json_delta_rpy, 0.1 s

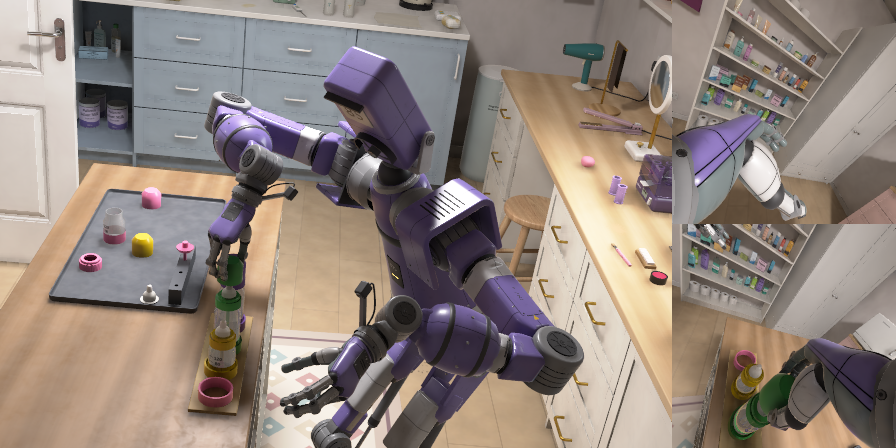R 420 -60 212, 0 1 -100, 89 45 0, 46, tips 15 16 124, 23 76 125, 6 77 125, -10 43 56. L 514 382 256, 82 -40 -42, -43 -90 0, 80, tips 15 1 124, 24 -94 126, 7 -95 125, -10 -41 66. Base. Camera 1104 1381 1155, -48 -75 -46, -86 50 10

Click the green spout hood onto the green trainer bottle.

{"right": {"position": {"x": -0.3, "y": 0.1, "z": -8.1}, "grip": 0.31, "thumb": {"thumb_x": 0.4, "thumb_y": 2.0, "thumb_z": -0.6}, "index": {"index_x": -0.3, "index_y": -1.6, "index_z": -0.6}, "middle": {"middle_x": 0.0, "middle_y": -1.5, "middle_z": -0.6}}}
